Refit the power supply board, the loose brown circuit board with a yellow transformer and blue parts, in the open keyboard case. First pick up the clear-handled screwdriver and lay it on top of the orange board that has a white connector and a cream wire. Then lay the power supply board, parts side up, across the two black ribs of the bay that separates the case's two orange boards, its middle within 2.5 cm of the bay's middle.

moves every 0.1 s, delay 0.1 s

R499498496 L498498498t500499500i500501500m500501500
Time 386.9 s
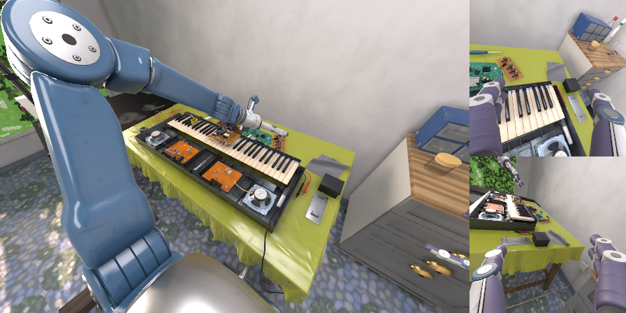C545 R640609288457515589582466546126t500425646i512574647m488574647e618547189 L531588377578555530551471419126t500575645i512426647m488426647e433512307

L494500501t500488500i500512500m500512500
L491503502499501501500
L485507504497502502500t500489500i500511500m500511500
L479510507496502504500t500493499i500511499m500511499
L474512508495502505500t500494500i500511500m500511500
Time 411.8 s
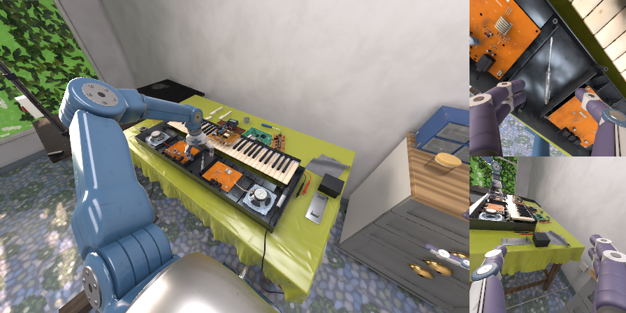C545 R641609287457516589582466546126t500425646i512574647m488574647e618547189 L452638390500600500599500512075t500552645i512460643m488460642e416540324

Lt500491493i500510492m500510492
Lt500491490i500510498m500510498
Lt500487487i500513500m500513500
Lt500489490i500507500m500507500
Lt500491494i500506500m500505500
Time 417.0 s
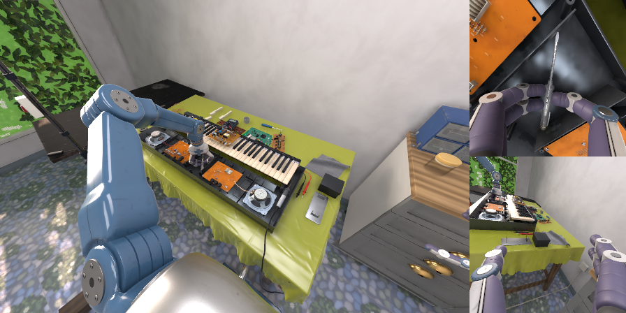C545 R641609287457516589582466546126t500425646i512574647m488574647e618547189 L452653390500600500598500517007t500513628i512490630m488488630e421544328

L496495496
hold
Lm500503499
L496496495
L496490495
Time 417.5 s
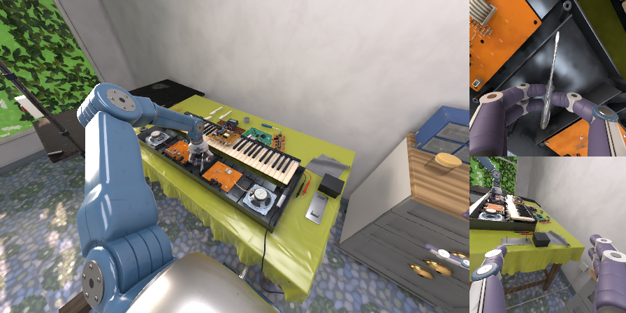C545 R641609287457516589582466546126t500425646i512574647m488574647e618547189 L452651390500600500598500517007t500513628i512490630m488488630e421544328

L496484495t500497499i500502500
L496480495
L495481495
L495487495
L496494495
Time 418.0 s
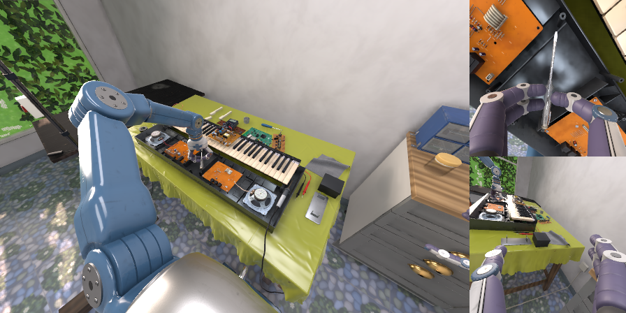C545 R641609287457516589582466546126t500425646i512574647m488574647e618547189 L452644390500600500598500517006t500513629i512490630m488489630e417542326

hold
hold
L499498492500504500500
L502497488500509500500
L506497484500514500500
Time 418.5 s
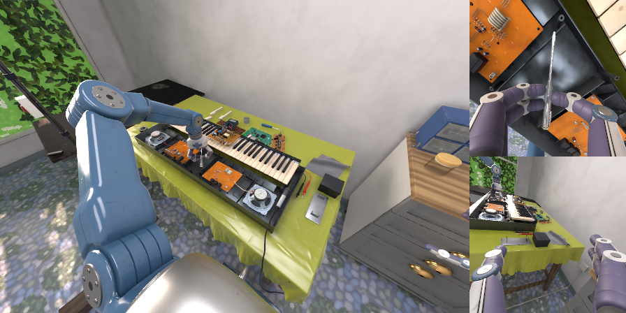C545 R641609287457516589582466546126t500425646i512574647m488574647e618547189 L453644390500600500599500516006t500513629i512490630m488489630e417541325

L508497482499517501500
L509497481499519501500
L509497481500520500500
L509498481500520499500
L509498480499520500500
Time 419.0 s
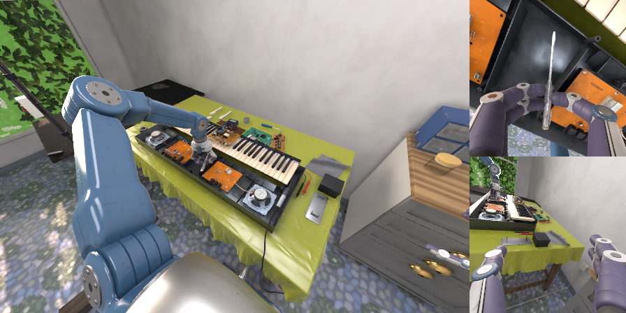C545 R641610287457516589582466546126t500425646i512574647m488574647e618547189 L459643383500600500599500485006t500513629i512490630m488489630e418539324

L509497481499519500500
L509498481499519500500
L507499483500518500500
L504501486500515500500
L502505489499509500500
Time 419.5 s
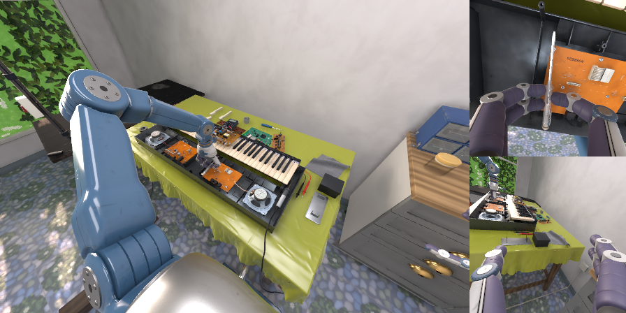C545 R641610287457516589582466546126t500425646i512574647m488574647e618547189 L465643376500600500588500452006t500513629i512490630m488489630e420536323

L499509491499504500500
L498512493
L496512495
L495508496
L495502496500500500500
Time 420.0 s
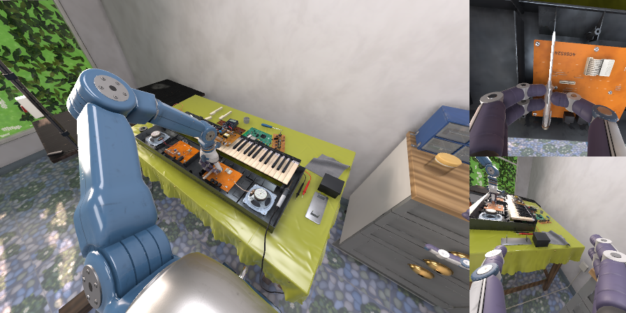C545 R641609287457516589582466546126t500425646i512574647m488574647e618547189 L467648373500600500583500445006t500513629i512490630m488489630e423536325

hold
hold
hold
hold
Lm500501500
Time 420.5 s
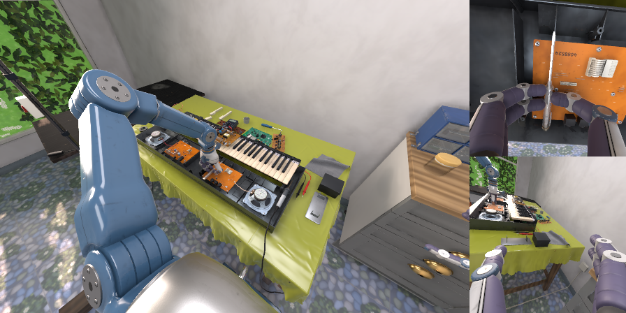C545 R641609287457516589582466546126t500425646i512574647m488574647e618547190 L467649374500600500583500444006t500513629i512490630m488489630e423536325

Lt500499500i500501500
Lt500501500i500499500m500499500
Lt500503500i500497500m500497500
Lt500506500i500495500m500495500
Li500495500m500495500
Lt500503500i500495501
Li500495501m500495501
hold
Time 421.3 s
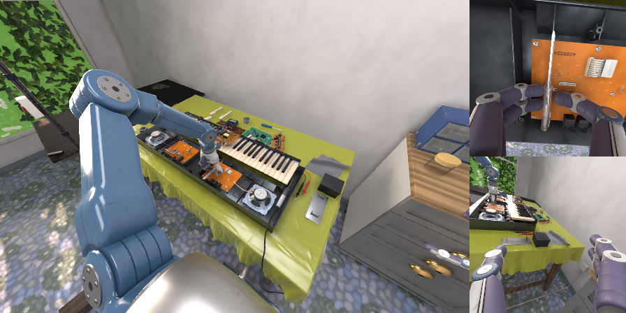C545 R641610287457516589582466546126t500425646i512574647m488574647e618547190 L467649373500600500583500444014t500518629i512487629m488486629e423536325

Li500495501m500495501
Li500495502m500495502
Li500495502
hold
Lm500496502
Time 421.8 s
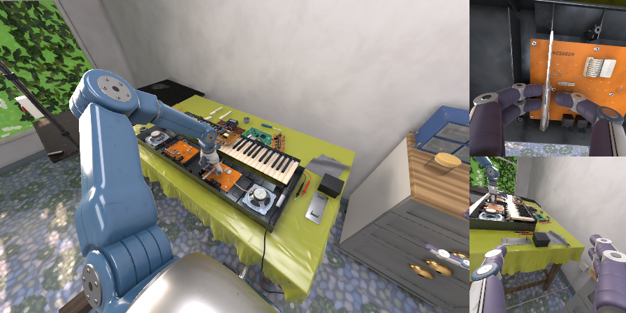C545 R641610287457516589582466546126t500425646i512574647m488574647e618547190 L467649373500600500583500444017t500518629i512485630m488484629e423536326

Li500496502
Li500496502
hold
R499495497 L494496497
R499490497e502495525 L494491497e522492508
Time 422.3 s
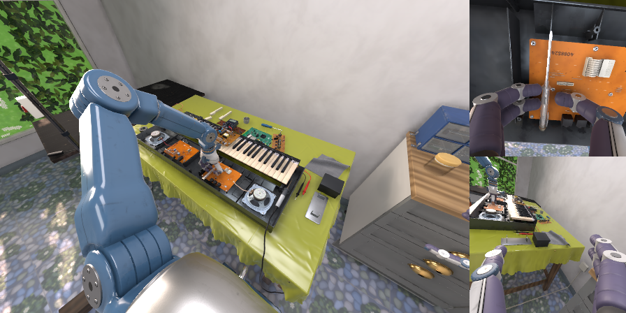C545 R641609287457516589582466546126t500425646i512574647m488574647e618547190 L467649373500600500583500444018t500518629i512484631m488483630e423536326

R499483496e502488526 L495484497m500498500e523484509
R499477495e502482525 L495478497i500499499m500501499e524478509
R499473495e501480523 L495473496i500501499e522476507
R499471496e501479523 L495471495t500500501m500502500e521475506
R499474496e501480525 L495474495e523476507
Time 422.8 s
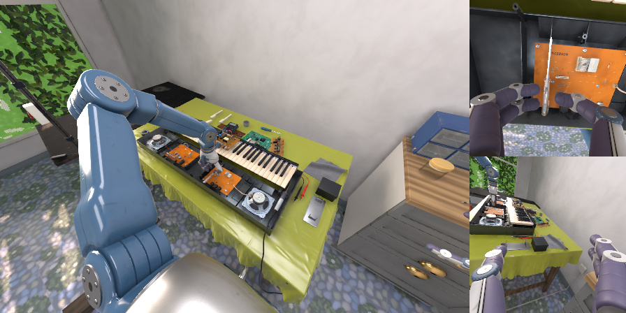C545 R641608287457516589582466546126t500425646i512574647m488574647e618548188 L467648374500600500583500444020t500518629i512481631m488482630e422537325

R499476496e502481526 L495476496e524476508
R499477496e502481526 L495477496e525476508
R499478495e502481527 L495478496e525477509
R499477495e502480527 L495477496e526476509
R499477495e502481528 L495477496e526476509
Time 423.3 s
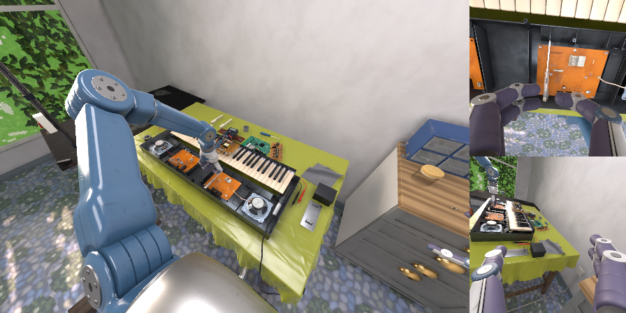C545 R641608287457516589582466546126t500425646i512574647m488574647e618548187 L467648373500600500583500444019t500519630i512482631m488483631e421537324

R499476496e502480528 L495476496e525476508
R500477496e502481528 L495477496e525476509
R500476495e502480527 L494476495e525476508
R499476495e502480527 L494476495e526476509
R499476495e502480528 L494476495e526475509
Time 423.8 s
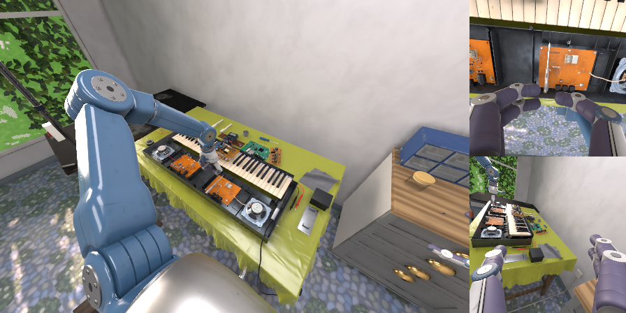C545 R641608287457516589582466546126t500425646i512574647m488574647e618548187 L467648373500600500583500444019t500519630i512482631m488483631e421537324

R499475495e502479528 L495475496e527474509
R500477495e502480529 L495477496e528475510
R499481495e503482532 L495482496e530477511
R499489495e503489532 L494489495e529484511
hold
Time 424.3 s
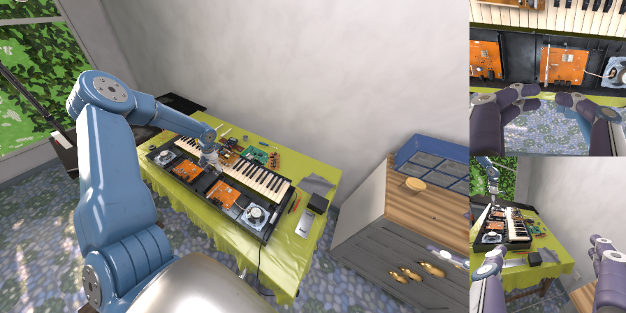C545 R641609287457516589582466546126t500425646i512574647m488574647e618548187 L467649373500600500583500444019t500519630i512482631m488483631e421538324

R500498496
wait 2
R499497495
Lt500501501i500499501m500498501
Lt500510509i500490509m500489509
Lt500530517i500470517m500470517
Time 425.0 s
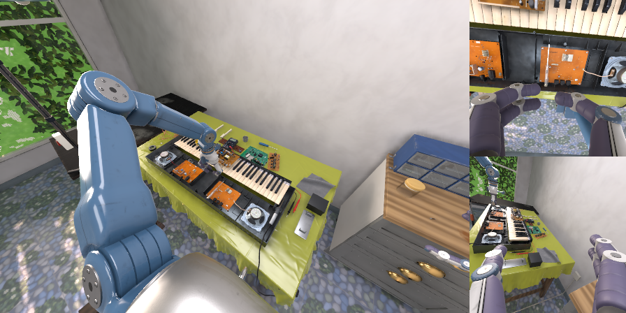C545 R641610287457516589582466546126t500425646i512574647m488574647e618548188 L467649373500600500583500444019t500519630i512482631m488483631e421537324

Lt500547515i500454515m500454515
Lt500542508i500459508m500458508
Li500475500
Lt500514498i500486498m500486498
Lt500507498
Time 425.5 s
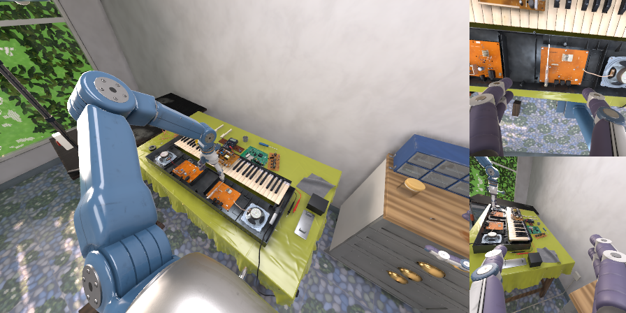C545 R641610287457516589582466546126t500425646i512574647m488574647e618548188 L467649373500600500583500444118t500568648i512434648m488433648e421537324

Lm500496499
L494498496499501499500t500496499i500504499m500503499
L494498499498503497500
L495500507499506493500t500495500i500504500m500504500
L497503522503508490500
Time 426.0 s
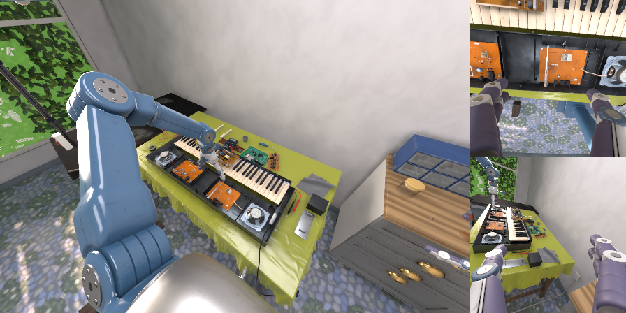C545 R641610287457516589582466546126t500425646i512574647m488574647e618548188 L467649373502600499582498443123t500571646i512431647m488430647e420538324

L499505537507508487500t500494502i500505502m500504502
L501505545510507487500t500499500i500502500m500502500
L502505546512506488500t500494501i500506501m500506501
L502504543513505490500t500484502i500513502m500513502
L501503540513505491500t500500499i500500499m500499500
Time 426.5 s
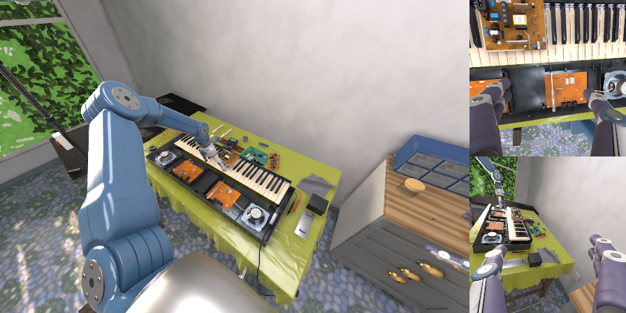C545 R641610287457516589582466546126t500425646i512574647m488574647e618547187 L469653393523597509572489431114t500566646i512435647m488435648e424543329

L501502536513504491500t500506498i500496498m500496498
L501503532512503492500
L501503529512502492500t500505499i500496499
L501504527511502493500
L500505524511501493500
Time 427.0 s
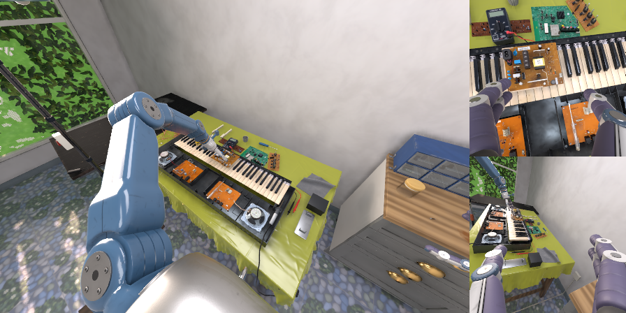C545 R641610287457516589582466546126t500425646i512574647m488574647e618548187 L472656414538589526565494425115t500567646i512435646m488434647e431551334

L501505522511501493500
L501507520511501494500
L502509519512501494500
L502512517512501494500
L502514514511501495500
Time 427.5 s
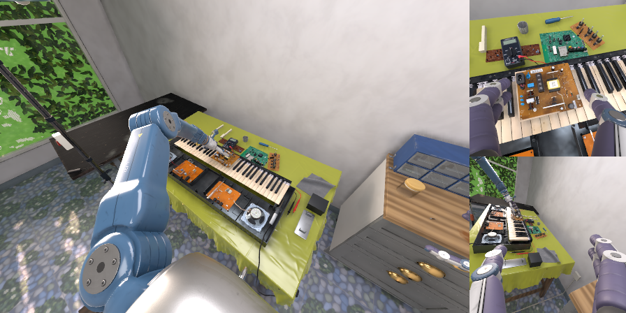C545 R641610287457516589582466546126t500425646i512574647m488574647e618548188 L474660427548578540563501422116t500567646i512434646m488434646e437561338

L502515509508500496500
L501511503506500497500
L499505499
hold
hold
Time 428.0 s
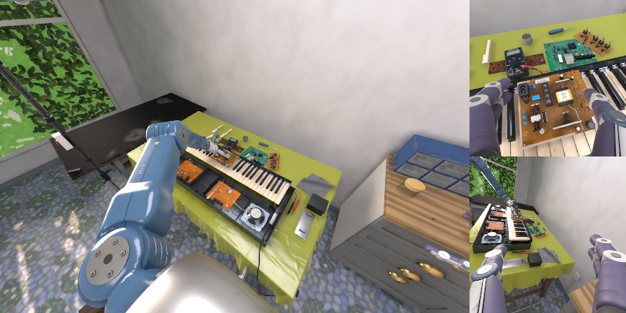C545 R641610287457516589582466546126t500425646i512574647m488574647e618547187 L476667433554569548562507422116t500567646i512434646m488434646e442572339

hold
L497498496
hold
L497504499
L497510502500499501500
